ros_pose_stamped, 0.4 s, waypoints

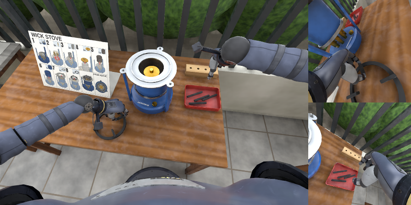R 530 -280 254, 0 0 -100, 94 -35 0, 32, tips 15 14 124, 15 79 126, 6 43 74, -10 40 66, -21 39 59. L 452 138 32, 0 0 -100, -39 92 0, 22, tips 15 -20 124, 15 -71 125, 7 -44 67, -10 -40 60, -21 -39 54. Base. Head -5 60. Camera 117 -6 736, 50 -4 -87, -9 -100 0
right_pose: {position: {x: 0.5296, y: -0.2800, z: 0.2536}, orientation: {x: 0.822, y: 0.569, z: -0.002, w: 0.001}}
right_gripper: {position: 0.0319}
right_thumb: {thumb_x: 0.0150, thumb_y: 0.0143, thumb_z: 0.1244}
right_index: {index_x: 0.0152, index_y: 0.0791, index_z: 0.1258}
right_middle: {middle_x: 0.0064, middle_y: 0.0433, middle_z: 0.0743}
right_ring: {ring_x: -0.0099, ring_y: 0.0403, ring_z: 0.0658}
right_little: {little_x: -0.0213, little_y: 0.0393, little_z: 0.0592}
left_pose: {position: {x: 0.4521, y: 0.1379, z: 0.0320}, orientation: {x: 0.198, y: -0.980, z: 0.000, w: 0.003}}
left_gripper: {position: 0.0219}
left_thumb: {thumb_x: 0.0150, thumb_y: -0.0205, thumb_z: 0.1244}
left_index: {index_x: 0.0150, index_y: -0.0710, index_z: 0.1249}
left_middle: {middle_x: 0.0066, middle_y: -0.0437, middle_z: 0.0673}
left_ring: {ring_x: -0.0098, ring_y: -0.0399, ring_z: 0.0600}
left_little: {little_x: -0.0211, little_y: -0.0394, little_z: 0.0544}
base: {forward: 0.0000, left: 0.0000, turn_left: 0.000}
head: {pan: -0.087, tilt: 1.047}

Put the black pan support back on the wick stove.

right_pose: {position: {x: 0.5293, y: -0.2802, z: 0.2538}, orientation: {x: 0.822, y: 0.569, z: -0.002, w: 0.001}}
right_gripper: {position: 0.0315}
right_thumb: {thumb_x: 0.0148, thumb_y: 0.0143, thumb_z: 0.1240}
right_index: {index_x: 0.0155, index_y: 0.0785, index_z: 0.1250}
right_middle: {middle_x: 0.0064, middle_y: 0.0434, middle_z: 0.0735}
right_ring: {ring_x: -0.0100, ring_y: 0.0404, ring_z: 0.0654}
right_little: {little_x: -0.0210, little_y: 0.0393, little_z: 0.0592}
left_pose: {position: {x: 0.4542, y: 0.1347, z: 0.1119}, orientation: {x: 0.198, y: -0.980, z: -0.003, w: 0.004}}
left_gripper: {position: 0.0068}
left_thumb: {thumb_x: 0.0182, thumb_y: -0.0523, thumb_z: 0.1142}
left_index: {index_x: 0.0195, index_y: -0.0412, index_z: 0.1141}
left_middle: {middle_x: 0.0066, middle_y: -0.0437, middle_z: 0.0644}
left_ring: {ring_x: -0.0098, ring_y: -0.0409, ring_z: 0.0570}
left_little: {little_x: -0.0211, little_y: -0.0404, little_z: 0.0524}
head: {pan: -0.085, tilt: 1.045}
